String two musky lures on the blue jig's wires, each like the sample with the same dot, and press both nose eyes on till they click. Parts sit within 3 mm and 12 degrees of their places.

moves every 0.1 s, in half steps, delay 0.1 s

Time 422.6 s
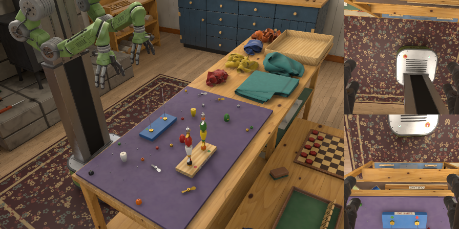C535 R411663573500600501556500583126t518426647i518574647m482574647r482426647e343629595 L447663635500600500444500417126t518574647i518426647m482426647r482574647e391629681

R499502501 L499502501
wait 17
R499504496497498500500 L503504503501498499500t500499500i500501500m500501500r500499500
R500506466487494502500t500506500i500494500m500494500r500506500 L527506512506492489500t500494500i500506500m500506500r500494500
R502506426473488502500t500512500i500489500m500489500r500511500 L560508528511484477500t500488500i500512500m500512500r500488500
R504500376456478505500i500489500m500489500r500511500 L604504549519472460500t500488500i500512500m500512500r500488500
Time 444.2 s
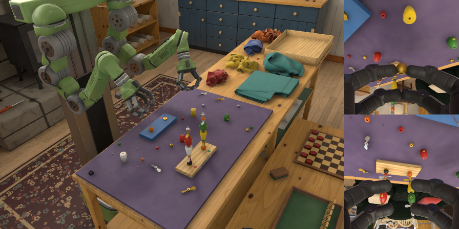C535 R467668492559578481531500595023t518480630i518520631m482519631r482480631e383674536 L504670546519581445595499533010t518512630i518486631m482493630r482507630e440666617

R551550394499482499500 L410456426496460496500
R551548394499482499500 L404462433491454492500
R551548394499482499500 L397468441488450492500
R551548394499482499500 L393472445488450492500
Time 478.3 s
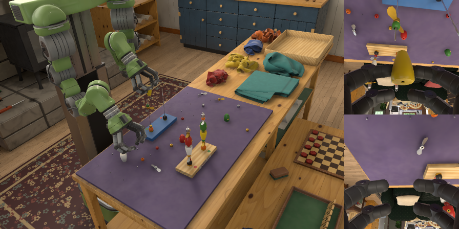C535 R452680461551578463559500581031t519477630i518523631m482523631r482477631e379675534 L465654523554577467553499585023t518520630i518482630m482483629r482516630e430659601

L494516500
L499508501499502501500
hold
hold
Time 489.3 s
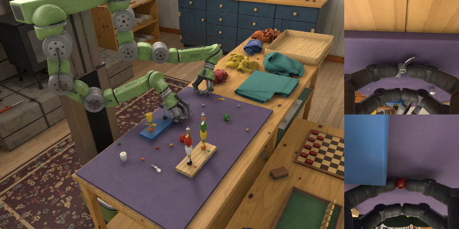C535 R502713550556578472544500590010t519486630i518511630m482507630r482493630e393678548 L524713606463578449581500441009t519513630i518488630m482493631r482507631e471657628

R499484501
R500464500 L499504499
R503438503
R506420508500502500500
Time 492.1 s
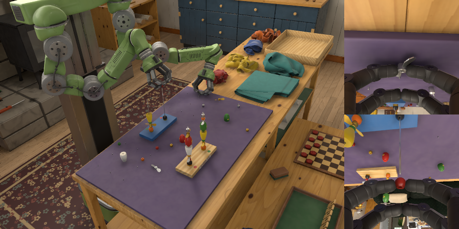C535 R480661545548578459565500576010t519486630i518512631m482507630r482493630e394663551 L524713607463578449581500441008t519512630i518488631m482493630r482507630e471657628

R499508499
R497516500
R496522499
R497526500
R499534499
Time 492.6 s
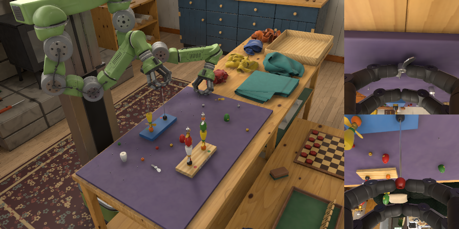C535 R480665545548578459565500576010t519486630i518512631m482507630r482493630e392665550 L524713607463578449581500441008t519512630i518488631m482493630r482507630e471657628

R499546499
R499566499
R497580500
R497588500
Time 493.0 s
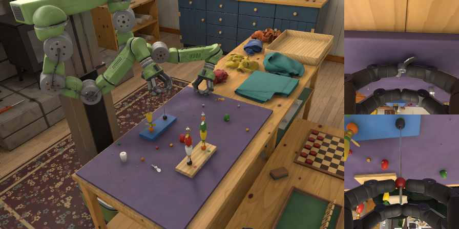C535 R480675545548578459565500576010t519486630i518512631m482507630r482493630e388670549 L524713607463578449581500441008t519512630i518488631m482493630r482507630e471657628

R497588500
R499588499
R499584499t500501500i500498499m500499500r500501500
R497568500i500499500
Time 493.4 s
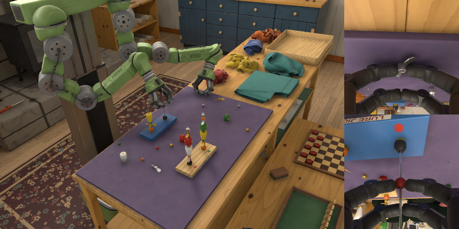C535 R480696545548578459565500576010t519486631i518512631m482507630r482493630e382675547 L524713607463578449581500441008t519512630i518488631m482493630r482507630e471657628

R497548500t500499500i500501500m500501500r500499500
R497526500i500501500m500502500r500498500
Rt500498500i500502500m500503500r500497500
Rt500497500i500503500m500503500r500497500
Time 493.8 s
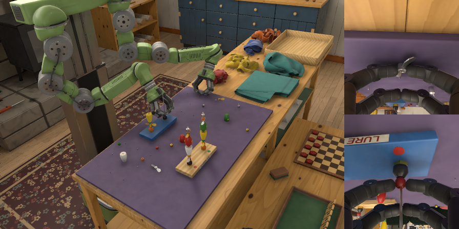C535 R480702545548578459565500576012t519485631i518513631m482509630r482491630e380677546 L524713607463578449581500441008t519512630i518488631m482493630r482507630e471657628

Rt500494500i500506500m500508500r500492500
Rm500509500r500491500
Rt500498500m500508501r500492501
hold
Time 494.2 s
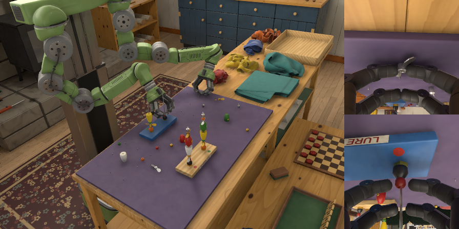C535 R480702545548578459565500576023t519479631i518518631m482517630r482483630e380677546 L524713607463578449581500441008t519512630i518488631m482493630r482507630e471657628

hold
R490488507 L499490499
R481472515m500501500r500499500 L498474496t500499500i500504498
R471460520 L498464487500496500500
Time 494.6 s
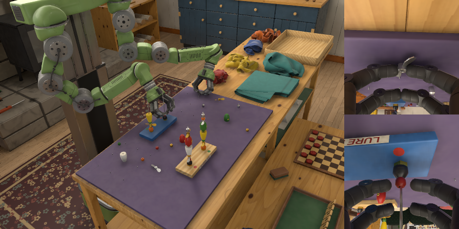C535 R479700546548578459565500576023t519480631i518519631m482519631r482481631e379676546 L524712606463578449581500441008t519512631i518488631m482493630r482507630e471655628

R463460520 L496462475500490500500
R455468516 L495454452499482499500
R451480509500502500500 L494444429499474499500
R436494499500506500500 L496434410500466500500
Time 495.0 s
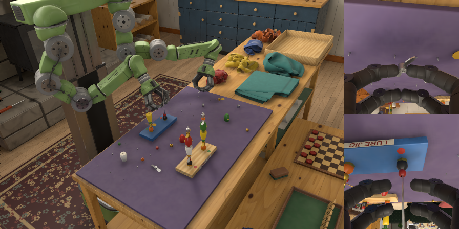C535 R470692550548578459565500576023t519480631i518519631m482519631r482481631e375674545 L524701597470578445588500452008t519513631i518489631m482493630r482507630e465652625

R420508487500508500500 L497428400499462501500
R412518460500510500500 L497424397499460501500
R411524432500510500500 L495422395499460501500
R417528410500510500500 L495422395499460499500
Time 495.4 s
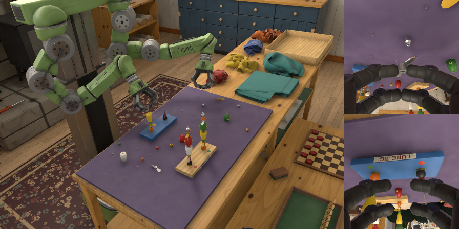C535 R452695542546578457569500572023t519480631i518519631m482519631r482481631e359673536 L524685575486578439598500479008t519513631i518489631m482493630r482507630e457649620

R423530400500510500500 L494424397499460499500
R425532396499510501500 L484426399497456500500
R426534400499510501500 L470428402497454500500
R431536407499510501500 L448434412497456500500
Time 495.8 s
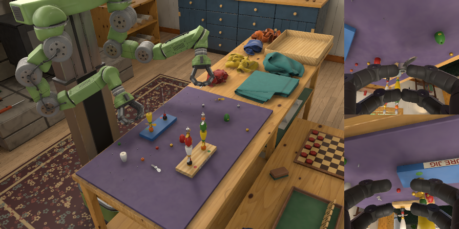C535 R438700523543578454573500568023t519480631i518519631m482519631r482481631e336669537 L522671556504578438600500506008t519513631i518489631m482493630r482507630e450651616

R437536415499510499500 L430442420500462500500
R450530436499508499500 L412450427500464500500
R468522457 L402458438499464501500
R485512478 L398474463499458501500
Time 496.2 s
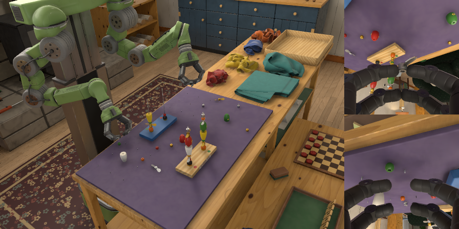C535 R426706507540578452577500563023t519480631i518519631m482519631r482481631e326666553 L504657538524578442593499537008t519513631i518489631m482493630r482507630e441654614

Re506542508 L399486489499454501500
Re507542495 L405500518499450501500
Re508542494 L415510539499450501500
L438514541500460500500
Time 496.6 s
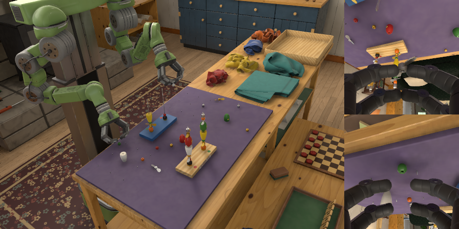C535 R425707505540578451577500563023t519480631i518519631m482519631r482481631e326665554 L485656540543577453574500567008t519513631i518489631m482493630r482507630e430657623

L462516530500472500500
L479526516501484501500
L490532507
Re507542495 L497524503
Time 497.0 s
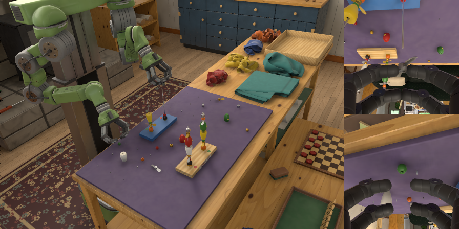C535 R425707506540578451577500563023t519480631i518519631m482519631r482481631e326665554 L479660545549577459564500577008t519513631i518489631m482493630r482507630e428658628

Re507542495 L499510501
Re507542495 L499504501
Re507542495
Re507542495
Re507542495
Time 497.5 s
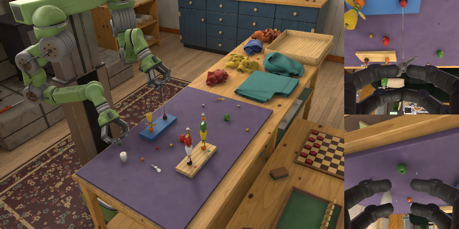C535 R425707506540578451577500563023t519480631i518519631m482519631r482481631e326665554 L479661545548578460564500577008t519513631i518489631m482493630r482507630e428658629

R503504500 L501504501
L503504503
Re508542494
Re507542495
Re507542495 Lt500498499i500502499
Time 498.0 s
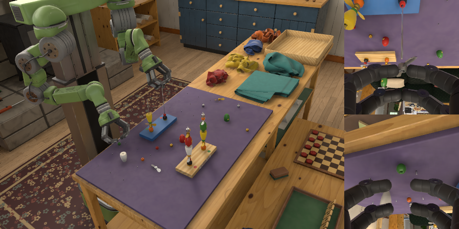C535 R426707506540578451577500563023t519480631i518519631m482519631r482481631e326666554 L479661545548578460564500577008t519512631i518489631m482493630r482507630e428659629

Re507542495
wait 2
R500514500 L501508499
R501526499t500504500i500496500m500497500r500503500e500498500 L500514497e503508494
R501532499t500506500i500494500m500495500r500505500e501496501 L499518499e503514494
R500530500m500495500r500505500e500494500 L500518500e503514494
